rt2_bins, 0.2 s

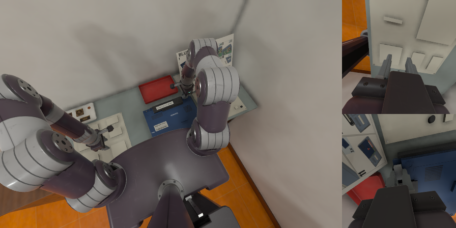R 412 -306 65, 0 0 -100, -100 0 0, 20. L 283 251 102, 0 0 -100, 100 0 0, 40. Base. Camera -3 -24 866, 37 -16 -91, -40 -92 0

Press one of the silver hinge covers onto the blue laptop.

0 128 128 127 128 128 128 213 128 128 128 128 128 128 146 128 128 128
